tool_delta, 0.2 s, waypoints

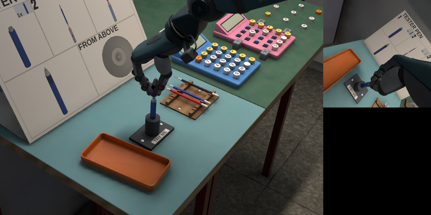R 15 605 804, 12 99 1, -92 11 37, 2, tips 18 39 123, 21 53 125, 4 59 126. Camera 735, 3 63 78, 100 -5 0

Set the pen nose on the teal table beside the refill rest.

R500499498480505509498t498504499i500498499m500498499
